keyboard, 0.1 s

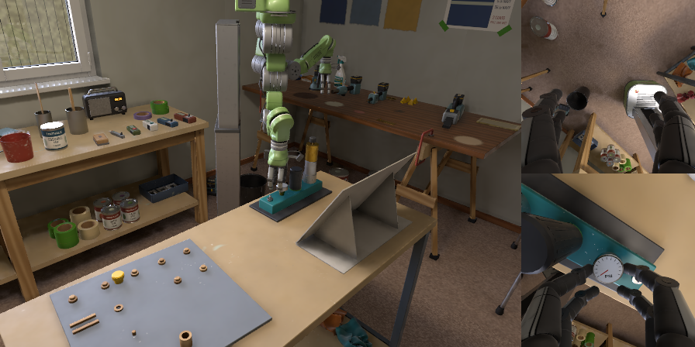R 78 661 1260, 0 100 0, -23 0 -97, 39, tips 18 -27 147, 18 28 147, -18 21 145, -18 -22 145. L 378 518 2207, 0 100 0, 4 0 -100, 126, tips 18 74 147, 18 -74 147, -18 -74 147, -18 74 147. Base. Camera 751, 1 44 90, 100 -2 0

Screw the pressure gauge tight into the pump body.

R> x15
